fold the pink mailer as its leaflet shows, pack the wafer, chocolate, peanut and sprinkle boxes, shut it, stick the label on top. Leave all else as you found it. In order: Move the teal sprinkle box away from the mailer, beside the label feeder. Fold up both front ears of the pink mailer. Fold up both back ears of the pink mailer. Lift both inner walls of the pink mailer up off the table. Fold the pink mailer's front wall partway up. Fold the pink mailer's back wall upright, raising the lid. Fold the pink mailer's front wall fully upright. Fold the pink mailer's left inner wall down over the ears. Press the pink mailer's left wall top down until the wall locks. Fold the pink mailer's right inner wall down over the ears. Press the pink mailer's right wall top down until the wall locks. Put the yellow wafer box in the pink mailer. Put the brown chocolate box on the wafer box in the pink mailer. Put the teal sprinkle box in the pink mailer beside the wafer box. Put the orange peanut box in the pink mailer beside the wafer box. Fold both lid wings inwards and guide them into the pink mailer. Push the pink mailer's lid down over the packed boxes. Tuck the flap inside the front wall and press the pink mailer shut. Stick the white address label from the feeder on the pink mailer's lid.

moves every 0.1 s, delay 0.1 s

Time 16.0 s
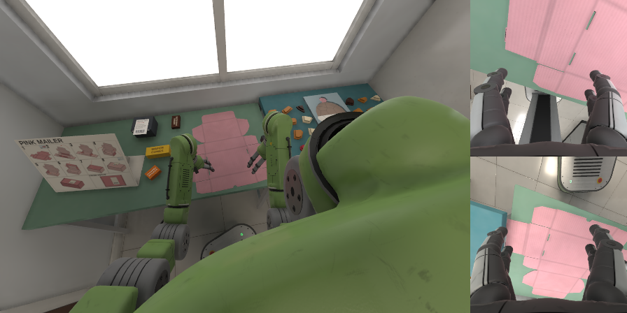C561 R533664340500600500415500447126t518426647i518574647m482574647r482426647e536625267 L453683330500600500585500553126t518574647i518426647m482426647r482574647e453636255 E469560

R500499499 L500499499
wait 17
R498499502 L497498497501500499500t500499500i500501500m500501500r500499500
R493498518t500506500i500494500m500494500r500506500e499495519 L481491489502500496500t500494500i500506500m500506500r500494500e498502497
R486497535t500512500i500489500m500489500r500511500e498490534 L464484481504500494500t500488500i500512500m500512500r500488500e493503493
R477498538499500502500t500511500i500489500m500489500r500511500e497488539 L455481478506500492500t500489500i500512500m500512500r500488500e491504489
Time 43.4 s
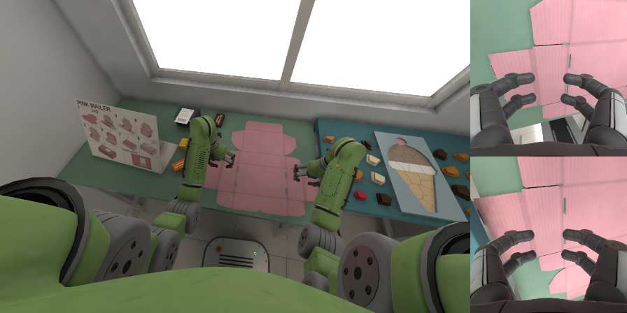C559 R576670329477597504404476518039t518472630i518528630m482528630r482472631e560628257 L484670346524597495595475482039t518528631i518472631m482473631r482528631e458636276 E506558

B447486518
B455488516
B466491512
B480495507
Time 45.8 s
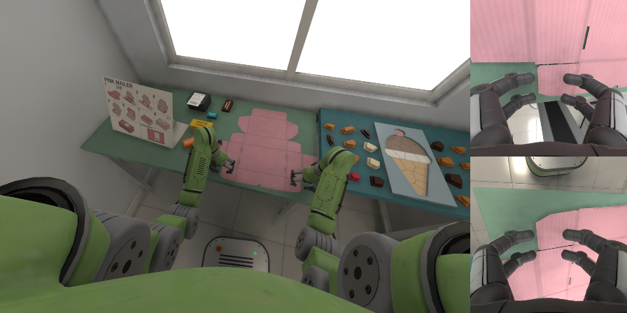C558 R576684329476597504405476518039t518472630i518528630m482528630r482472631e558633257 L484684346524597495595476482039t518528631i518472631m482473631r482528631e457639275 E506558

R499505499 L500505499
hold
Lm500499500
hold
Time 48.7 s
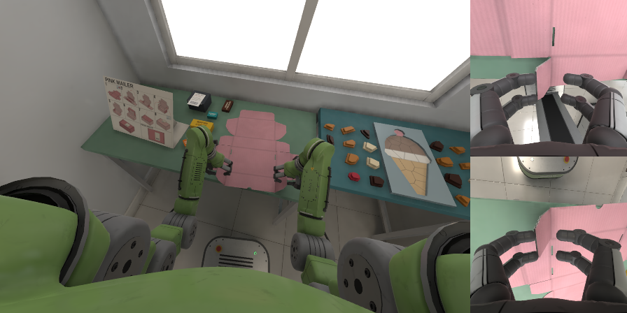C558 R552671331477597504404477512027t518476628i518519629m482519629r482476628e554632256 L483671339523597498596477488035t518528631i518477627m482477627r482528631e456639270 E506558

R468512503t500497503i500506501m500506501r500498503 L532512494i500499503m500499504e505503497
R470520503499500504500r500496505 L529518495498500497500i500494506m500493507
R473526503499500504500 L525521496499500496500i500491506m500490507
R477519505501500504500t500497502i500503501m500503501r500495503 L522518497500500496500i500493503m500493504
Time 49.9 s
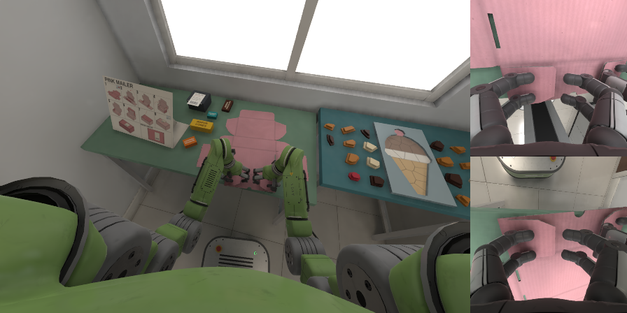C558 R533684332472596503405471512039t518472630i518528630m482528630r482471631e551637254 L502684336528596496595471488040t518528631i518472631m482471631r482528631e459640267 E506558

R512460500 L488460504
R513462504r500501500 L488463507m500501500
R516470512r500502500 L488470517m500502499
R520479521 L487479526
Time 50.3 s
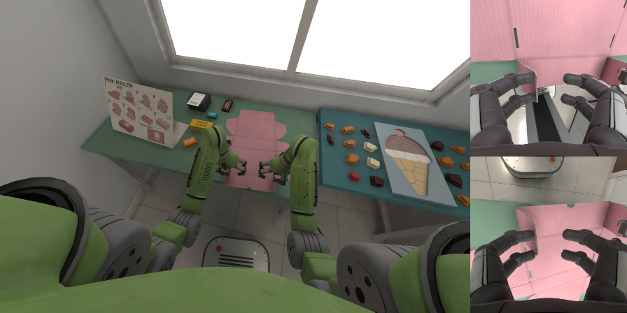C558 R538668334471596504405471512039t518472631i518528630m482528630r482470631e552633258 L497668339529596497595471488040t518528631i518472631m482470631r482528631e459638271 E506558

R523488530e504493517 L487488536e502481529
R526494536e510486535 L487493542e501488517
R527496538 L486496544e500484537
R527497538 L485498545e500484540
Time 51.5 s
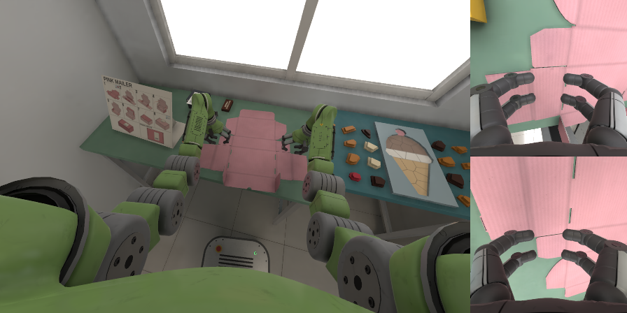C558 R570675374475597502404475512039t518472631i518528630m482528630r482472631e565616297 L477675385524597496596475488040t518528631i518472631m482472631r482528631e457616309 E506558

L499500498
hold
hold
hold
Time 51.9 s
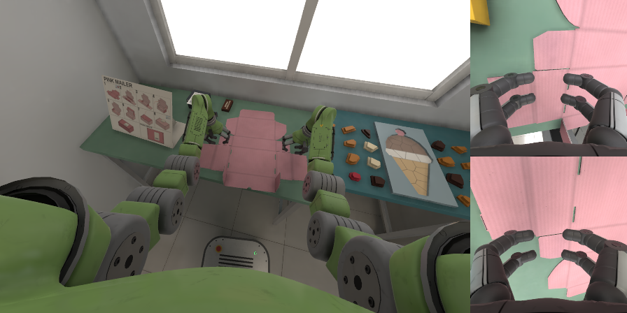C558 R570675374476597503404476512039t518472631i518528630m482528630r482472631e566617298 L477675386524597497596476488040t518528631i518472631m482472631r482528631e457616310 E506558

L500501500
L500501500
hold
hold
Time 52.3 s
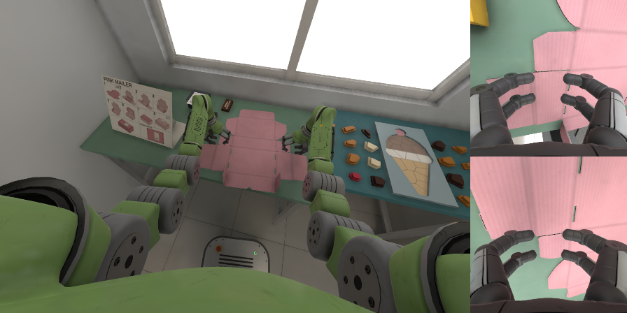C558 R570676374476597503404476512039t518472631i518528630m482528630r482472631e566617297 L477676386524597497596476488040t518528631i518472631m482472631r482528631e457616310 E506558

hold
B507500500
B517499501
B524499501
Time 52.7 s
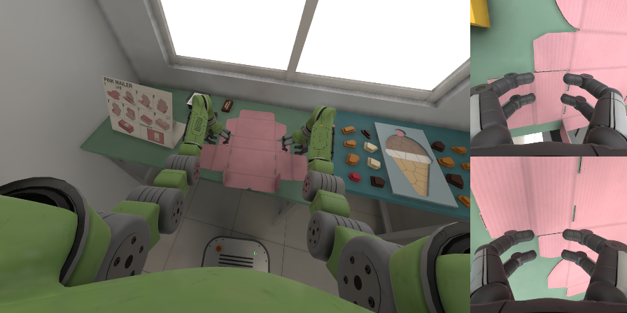C558 R570675375476597504404476512039t518472631i518528630m482528630r482472631e566617298 L477675387524597498596476488040t518528631i518472631m482472631r482528631e457616311 E506558

B522500501
B513500501
hold
hold
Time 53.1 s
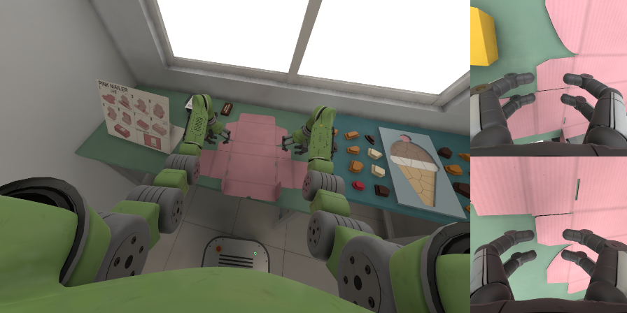C559 R570677373476597502404476512039t518472631i518528630m482528630r482472631e565616294 L477677384524597496596476488040t518528631i518472631m482472631r482528631e456616307 E506558

L499494492
hold
hold
hold
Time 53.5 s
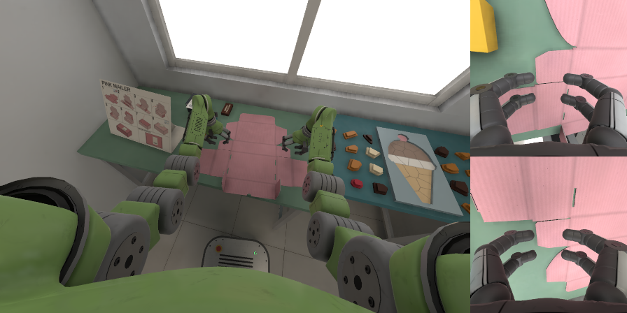C558 R570675375476597504404476512039t518472631i518528630m482528630r482472631e566617299 L477675387524597498596476488040t518528631i518472631m482472631r482528631e457616312 E506558

hold
hold
hold
hold
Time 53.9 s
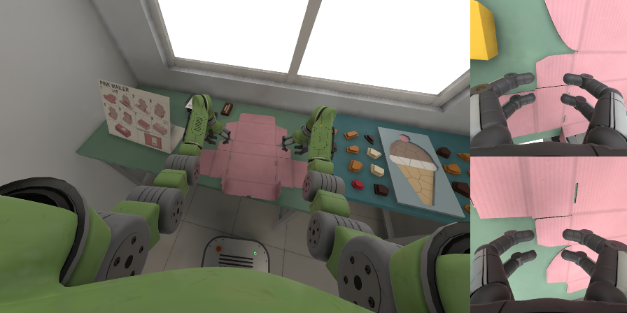C558 R570676374476597503404476512039t518472631i518528630m482528630r482472631e566617296 L477676386524597497596476488040t518528631i518472631m482472631r482528631e457616310 E506558

hold
hold
hold
hold
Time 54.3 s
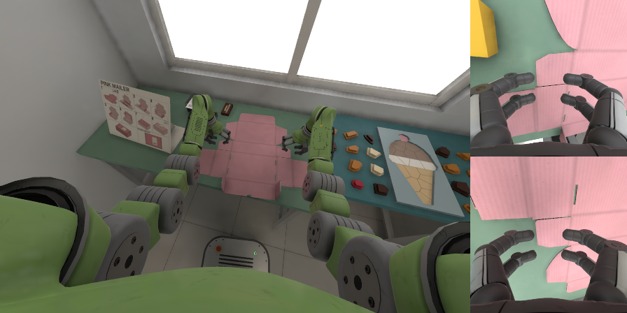C558 R570676374476597503404476512039t518472631i518528630m482528630r482472631e566617297 L477676386524597497596476488040t518528631i518472631m482472631r482528631e457616310 E506558

hold
hold
hold
hold
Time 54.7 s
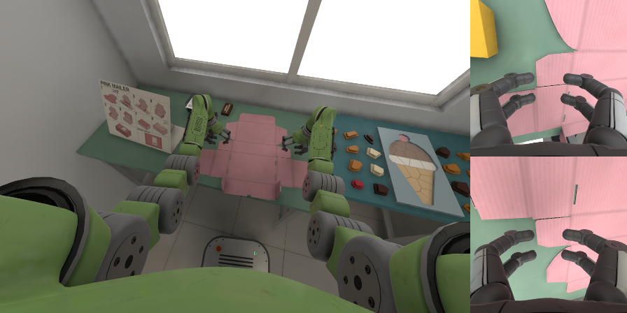C558 R570676374476597503404476512039t518472631i518528630m482528630r482472631e566617297 L477676386524597497596476488040t518528631i518472631m482472631r482528631e457616310 E506558

R500499499
hold
hold
hold
R499512500 L501512500
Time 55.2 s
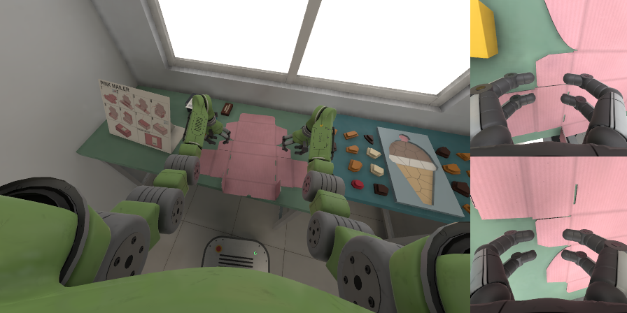C558 R570675374476597503404476512039t518472631i518528630m482528630r482472631e566617297 L477676386524597497596476488040t518528631i518472631m482472631r482528631e457616310 E506558

R499525501 L501524501
R498525502 L502524500
R497517501 L503516500500500500500
R495509499 L504508498
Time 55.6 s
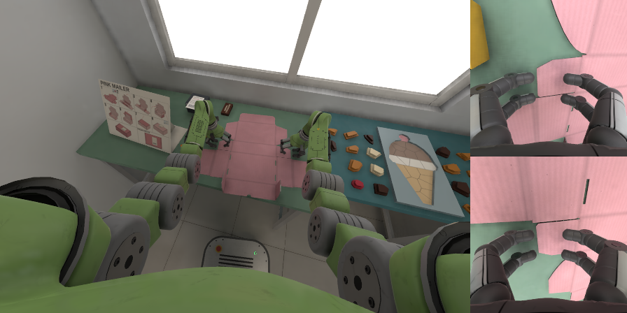C558 R570685375476597503404476512039t518472631i518528630m482528630r482472631e566617298 L478685387524597497596476488040t518528631i518472631m482472631r482528631e457616311 E506558

R494502499 L505501497
R494499499 L505499496
R494499499
R490499499500499500500r500500499 L496500496i500502500m500502500
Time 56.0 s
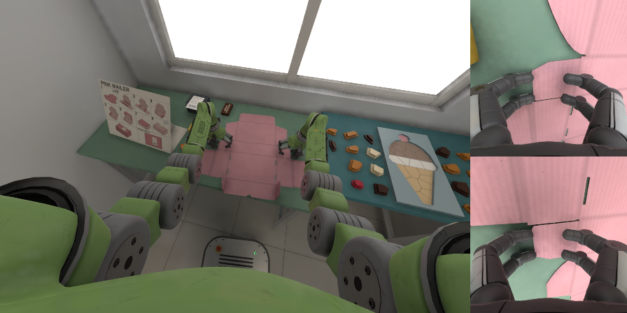C558 R568686376476597503404476512041t518471631i518528630m482528630r482471631e565618299 L480686387524597497596476488042t518528631i518470631m482470631r482528631e458616312 E506558

R485500498 L489500493500499500500
R482500497500498501500t500504499r500502499 L485500491500498499500
R481500497r500503499 L484500491499498499500i500504499m500504500
R481499497500498500500t500505499 L484500491
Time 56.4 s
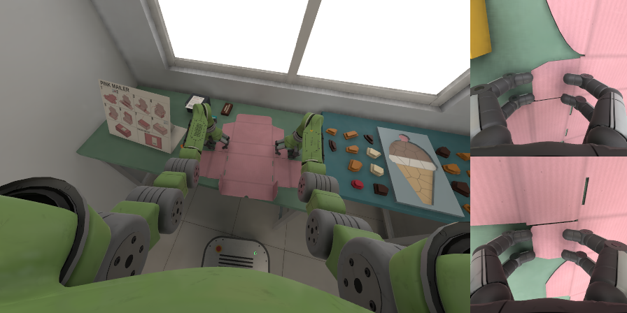C558 R563686375476597503403476510042t518470631i518528630m482528630r482470631e563619297 L475686384524597498597476490042t518528631i518470631m482470631r482528631e456619309 E506558

R483499497 L486500491500498500500i500505499m500505499
R487498498t500505499r500504499 L491499493i500505499
R491496499t500506499 L497497496m500505499
R494490499500499500500r500504499 L502491497499500501500
